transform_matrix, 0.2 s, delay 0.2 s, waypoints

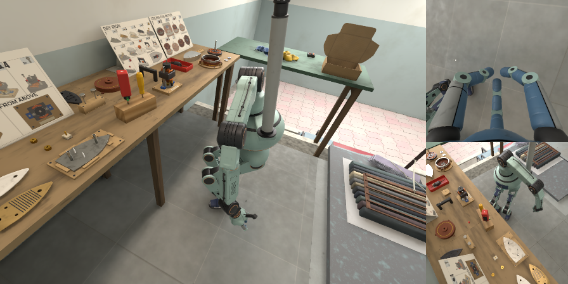R -83 428 379, -48 -9 -87, 58 71 -39, 14, tips 0 -15 147, 13 8 147, -13 7 146. Base. Camera 193 950 1412, -7 -75 -66, -99 0 10
matrix: -0.656 0.585 -0.477 -0.083 0.699 0.709 -0.092 0.428 0.285 -0.394 -0.874 0.379; gripper: 0.014; thumb: 0.000 -0.015 0.147; index: 0.013 0.008 0.147; middle: -0.013 0.007 0.146
base: 0.000 0.000 0.000

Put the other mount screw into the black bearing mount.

matrix: -0.656 0.585 -0.477 -0.083 0.696 0.713 -0.084 0.428 0.291 -0.387 -0.875 0.340; thumb: 0.000 -0.015 0.146; index: 0.013 0.008 0.146
